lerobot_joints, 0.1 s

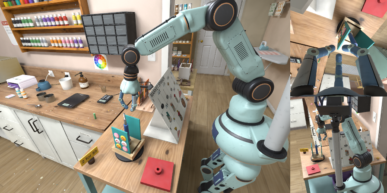R joints -24 27 85 -3 58 -52, 522 228 233, 10 3 -99, 22 98 5, 21, tips 0 -19 146, 16 10 146, -16 10 147. Torso joints 315. Base. Camera 239 721 603, 33 -81 -49, -93 -35 -5
{"j1.pos": -24.2, "j2.pos": 27.0, "j3.pos": 85.3, "j4.pos": -3.3, "j5.pos": 57.7, "j6.pos": -51.7, "grip.pos": 15, "thumb_x.pos": 0.0, "thumb_y.pos": -18.9, "thumb_z.pos": 146.4, "index_x.pos": 16.2, "index_y.pos": 9.5, "index_z.pos": 146.4, "middle_x.pos": -15.7, "middle_y.pos": 9.8, "middle_z.pos": 146.7, "t1.pos": 315.1, "forward.pos": 0.0, "left.pos": 0.0, "turn_left.pos": 0.0}

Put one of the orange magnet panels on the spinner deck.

{"j1.pos": -21.6, "j2.pos": 21.6, "j3.pos": 92.5, "j4.pos": -3.2, "j5.pos": 48.5, "j6.pos": -49.1, "grip.pos": 15, "thumb_x.pos": 0.0, "thumb_y.pos": -19.4, "thumb_z.pos": 146.6, "index_x.pos": 16.5, "index_y.pos": 9.7, "index_z.pos": 146.5, "middle_x.pos": -15.4, "middle_y.pos": 10.3, "middle_z.pos": 146.1, "t1.pos": 315.0, "forward.pos": 0.0, "left.pos": 0.0, "turn_left.pos": 0.0}
